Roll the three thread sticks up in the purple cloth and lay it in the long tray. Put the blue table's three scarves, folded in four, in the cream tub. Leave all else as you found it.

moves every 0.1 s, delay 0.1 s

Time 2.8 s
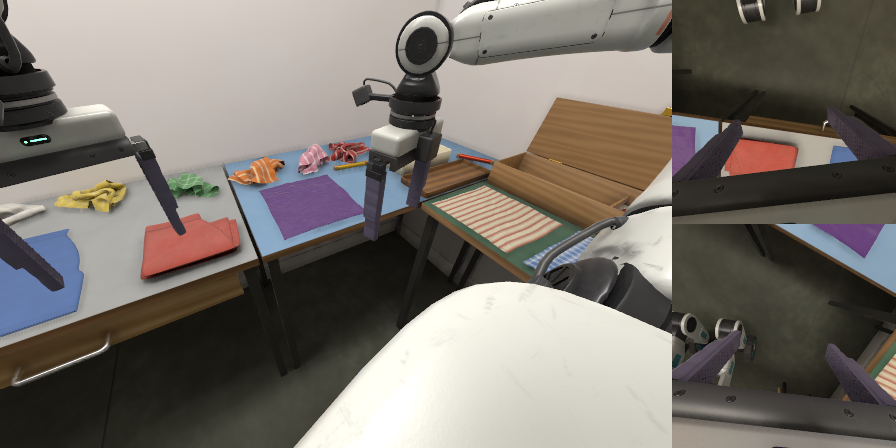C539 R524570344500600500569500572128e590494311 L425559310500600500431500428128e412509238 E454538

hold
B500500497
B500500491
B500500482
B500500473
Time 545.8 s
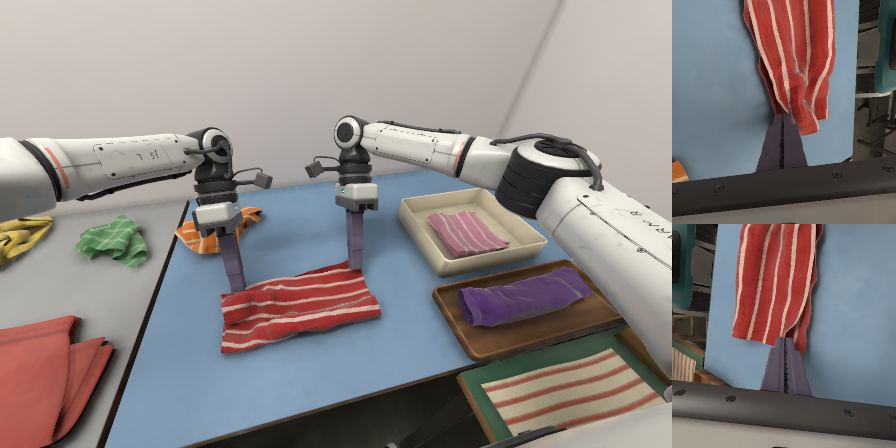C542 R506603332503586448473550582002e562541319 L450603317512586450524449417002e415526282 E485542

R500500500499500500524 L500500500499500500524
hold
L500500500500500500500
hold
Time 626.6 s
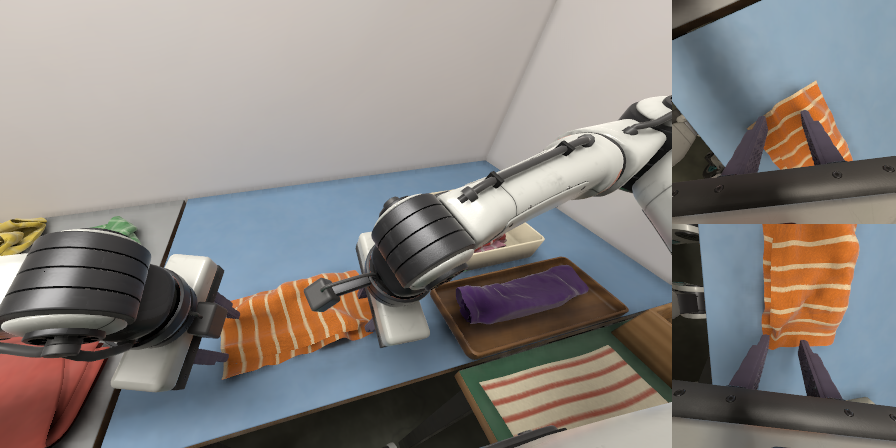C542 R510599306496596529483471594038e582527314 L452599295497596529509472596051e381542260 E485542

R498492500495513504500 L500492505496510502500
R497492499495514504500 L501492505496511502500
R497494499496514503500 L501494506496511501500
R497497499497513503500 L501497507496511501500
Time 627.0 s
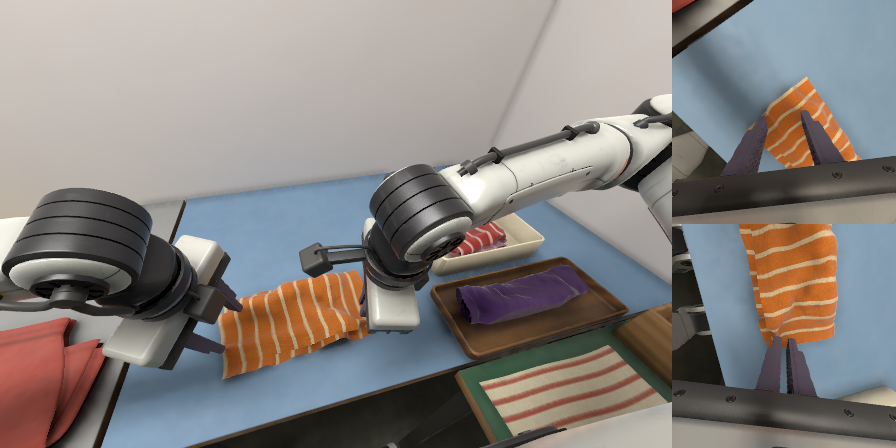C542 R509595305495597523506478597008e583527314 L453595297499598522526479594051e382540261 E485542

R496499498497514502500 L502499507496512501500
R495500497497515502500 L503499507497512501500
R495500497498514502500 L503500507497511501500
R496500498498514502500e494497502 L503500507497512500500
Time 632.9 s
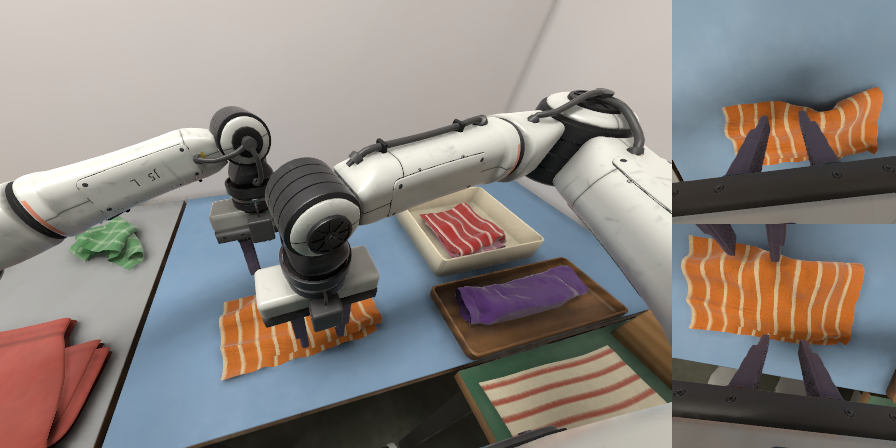C542 R489596293498600507595500531044e558528319 L471596319503599488595501532044e410540281 E485542

R487502494 L515502505
L508501502
R498501499
hold
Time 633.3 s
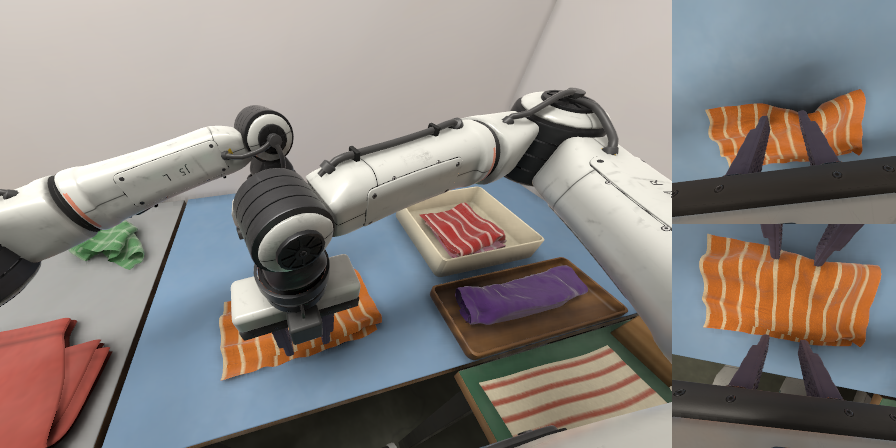C542 R485597291498600508595500532044e554528319 L475597321504599488595500531044e414540283 E485542

R500500500
L500501501
R500503501 L500503500
R500507501 L500506499
R500511501 L500511500
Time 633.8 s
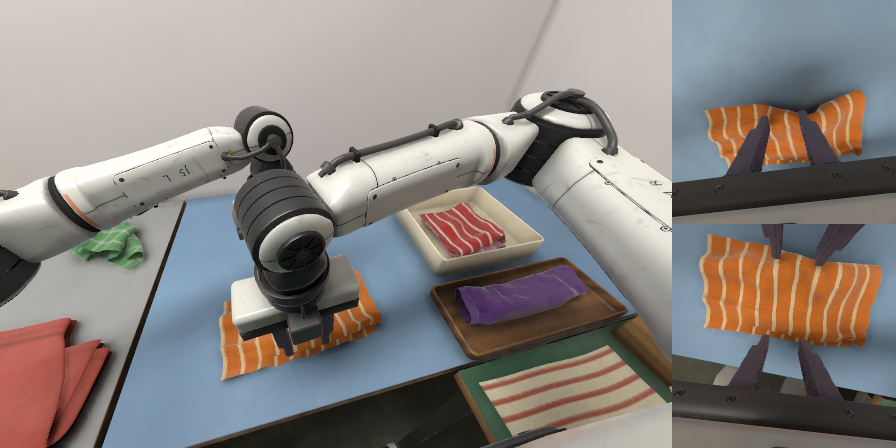C542 R485598291498600508595500532044e554529319 L475598321504599488595500531044e414540283 E485542

R499514501e501504501 L500514500
R499516502 L500515499
R500515502 L500515499
R500512501 L500512499
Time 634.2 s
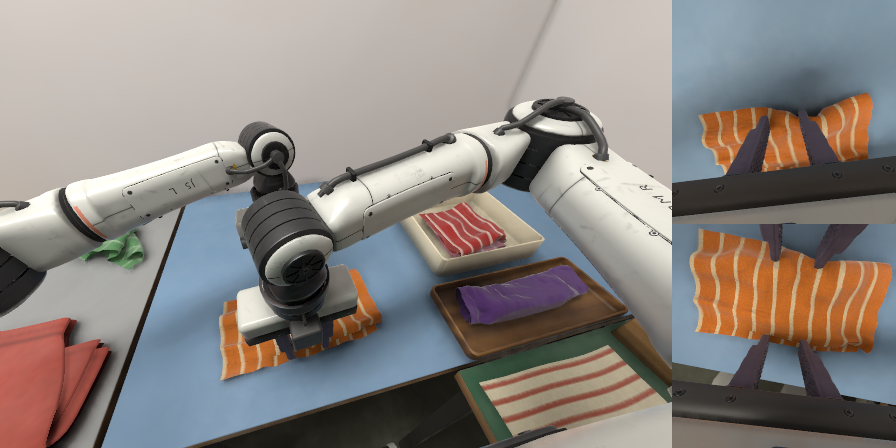C542 R485603292498600508595500532044e554530319 L476603320504599488595500531044e414543283 E485542

R500508501499500500500 L499508499
R499504501 L500504500
hold
L500500500
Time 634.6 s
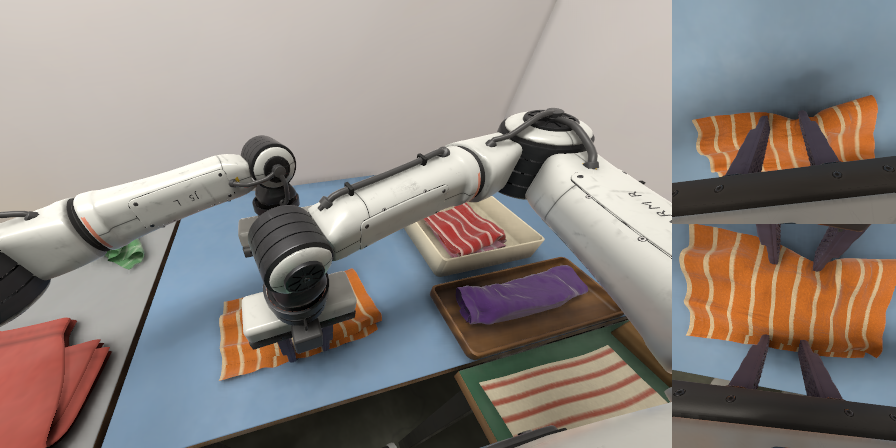C542 R485607292498600507595500532044e554533319 L475607320504599488595500531044e414545282 E485542

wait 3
L500501500
R500501500 L500502500
R500502500 L500503500
L500503500
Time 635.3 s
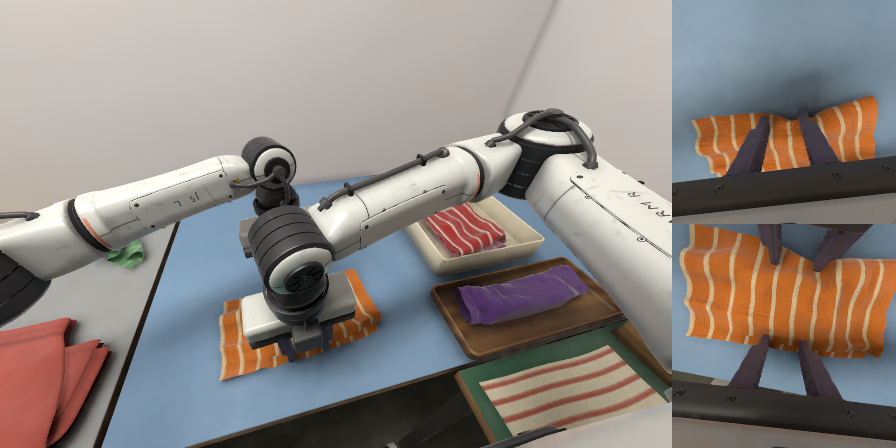C542 R485607292498600507595500532044e554533319 L475607320504599488595500531044e414545282 E485542

R500501500 L500502499
hold
L500501500
hold
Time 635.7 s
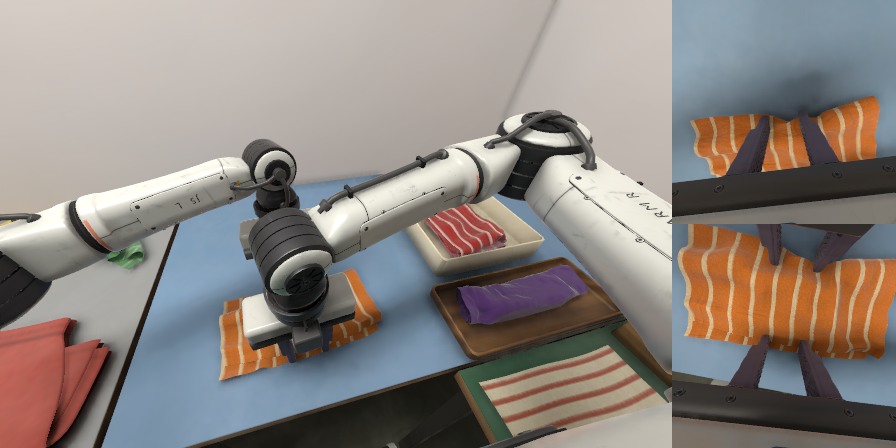C542 R485608292498600507595500532044e554533319 L475608320504599488595500531044e413545282 E485542

hold
R500501500500500500497 L500501500500500499497
L500502500
R500502500
L500503500500500500497
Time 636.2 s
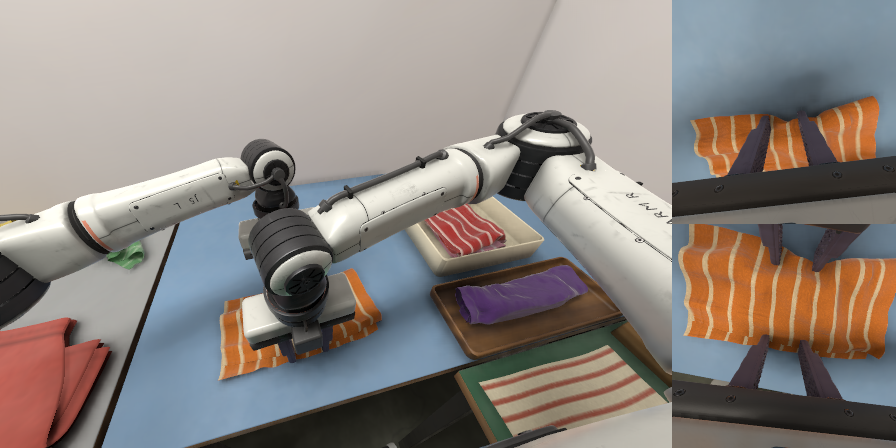C542 R485608293498600507595500532043e554533320 L475608320504599488595500531041e413545282 E485542

R500502500500500500497
L501503500500500500497
R500503500500500500497
L501503500500500499497
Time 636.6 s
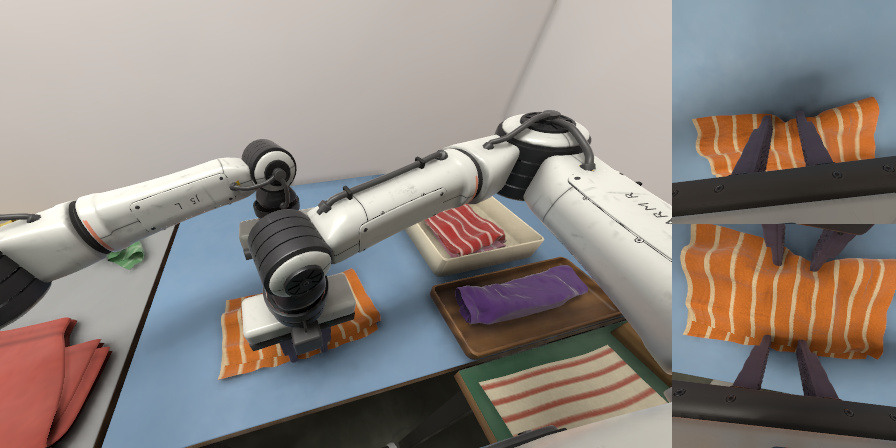C542 R485608293498600507595500532036e554533320 L475608320504599489595500531036e413545282 E485542

R500502500500500500497
L500503499500500500497
R501503500500500501497
L501503500500500499497
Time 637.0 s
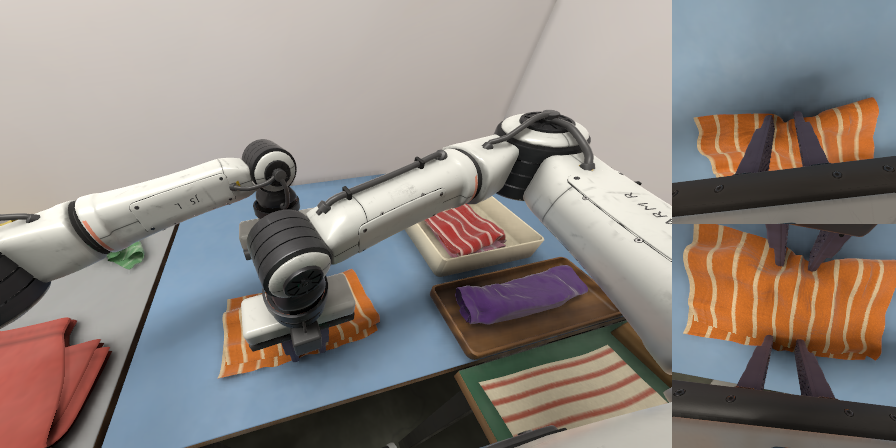C542 R485608293497600508595500532031e554533320 L475608320503599489595500532030e413545282 E485542

R500503500499500500497
R500502500 L501504500499500499497
R500502500500500500497
R500503500 L501504500500500500497
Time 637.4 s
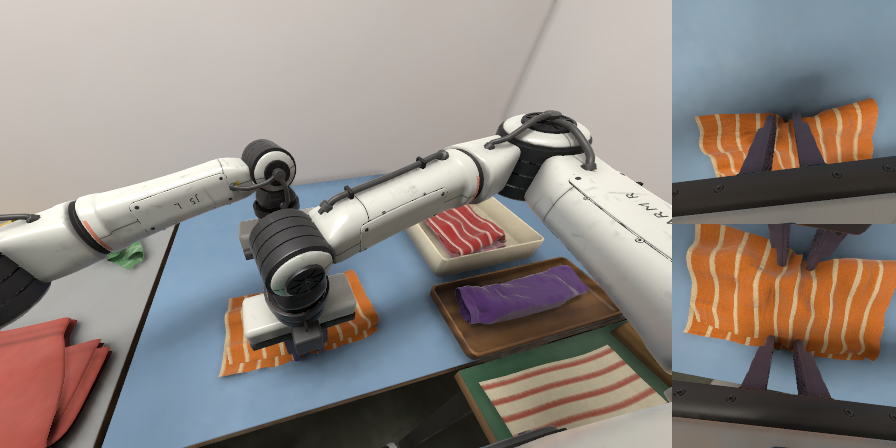C542 R485608293498600507595500532026e554533320 L475608320504599488595500532025e413545282 E485542

R500503500500500500497
L500503500500500499497
R500502500499500500497
L500504500500500499497
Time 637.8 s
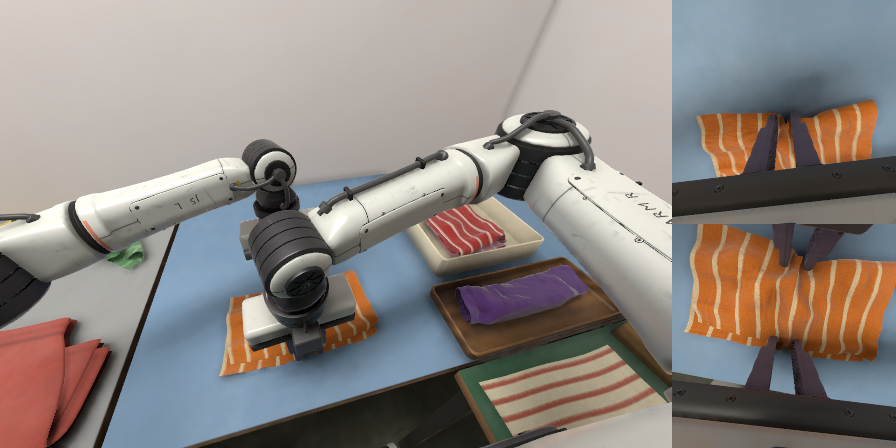C542 R485608293498600507595500532021e554533320 L475608320504599489595500532020e413545282 E485542

R500503500500500500497
L501503500500500500497
R500502500500500500497
L501504500499501500497
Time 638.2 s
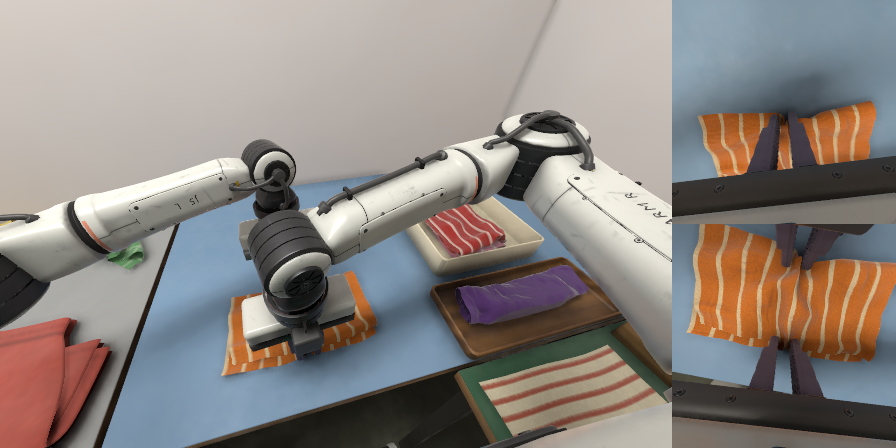C542 R485608293498600507595500532015e554533320 L475608320504599489595500532015e413545282 E485542

R500503500499500500497
L500504499500500499497
R501502500500500500497 L500503499
hold
